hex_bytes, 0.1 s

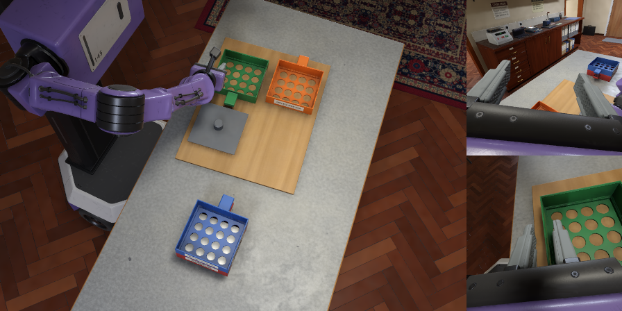R -14 1234 910, 25 57 79, 95 0 -30, 27. L 131 956 982, 38 7 -92, -90 28 -34, 94. Base. Camera 2101, 3 89 45, 100 -3 0

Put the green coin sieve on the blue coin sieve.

7F07FA809800800800B5E800800800800800800000800800800
